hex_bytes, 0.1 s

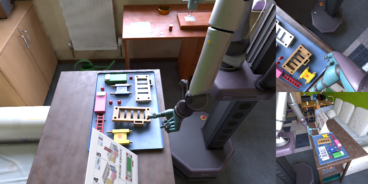R 76 746 442, -86 51 1, 51 86 8, 72, tips 15 -12 123, 15 105 124, 6 44 75, -10 40 66, -21 39 60. Base. Camera 872, -1 77 63, 100 1 0

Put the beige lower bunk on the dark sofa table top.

8427E886B7B4862964407800800800800800800800800800800800800800800800800800800
